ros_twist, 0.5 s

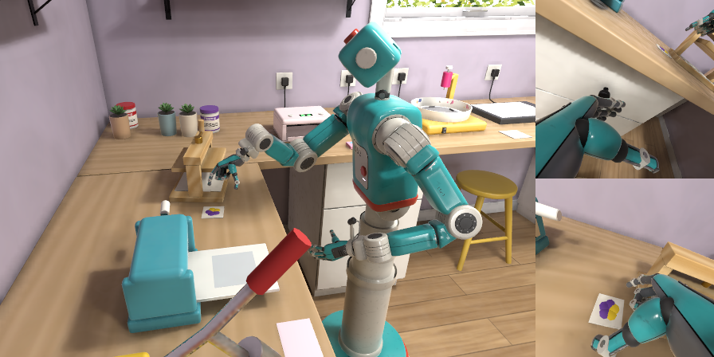R 479 -7 886, 24 47 -85, 89 -46 0, 46, tips 10 -7 79, 10 69 80, 4 29 49, -7 27 44, -14 25 39. L 227 102 749, 20 -96 -19, -89 -26 36, 63, tips 10 8 81, 14 -69 82, 3 -70 83, -8 -70 80, -19 -69 68. Camera 528 893 1360, -17 -88 -45, -98 19 0

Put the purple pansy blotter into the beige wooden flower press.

right_twist: {linear: {x: 0.001, y: 0.001, z: -0.037}, angular: {x: 0.00, y: 0.00, z: 0.00}}
right_gripper: {position: 0.047}
right_thumb: {thumb_x: 0.000, thumb_y: 0.000, thumb_z: 0.000}
right_index: {index_x: 0.000, index_y: 0.000, index_z: 0.000}
right_middle: {middle_x: 0.000, middle_y: 0.000, middle_z: 0.000}
right_ring: {ring_x: 0.000, ring_y: 0.000, ring_z: 0.000}
right_little: {little_x: 0.000, little_y: 0.000, little_z: 0.000}
left_twist: {linear: {x: 0.000, y: 0.000, z: -0.039}, angular: {x: 0.00, y: 0.00, z: 0.00}}
left_gripper: {position: 0.063}
left_thumb: {thumb_x: 0.000, thumb_y: 0.000, thumb_z: 0.000}
left_index: {index_x: 0.000, index_y: 0.000, index_z: 0.000}
left_middle: {middle_x: 0.000, middle_y: 0.000, middle_z: 0.000}
left_ring: {ring_x: 0.000, ring_y: 0.000, ring_z: 0.000}
left_little: {little_x: 0.000, little_y: 0.000, little_z: 0.000}
